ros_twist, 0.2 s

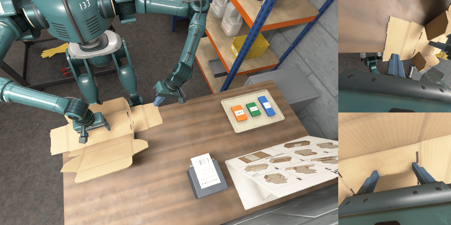R 490 -43 865, 1 0 -100, 4 -100 0, 87. L 441 245 899, 6 -56 -82, 2 -82 57, 0. Base. Camera 849 170 1623, -43 15 -89, 28 96 2

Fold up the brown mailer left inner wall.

right_twist: {linear: {x: 0.000, y: 0.000, z: 0.000}, angular: {x: 0.00, y: 0.00, z: 0.00}}
right_gripper: {position: 0.087}
left_twist: {linear: {x: -0.125, y: 0.121, z: -0.114}, angular: {x: 0.28, y: 0.10, z: -0.10}}
left_gripper: {position: 0.000}
cmd_vel: {linear: {x: 0.000, y: 0.000}, angular: {z: 0.00}}
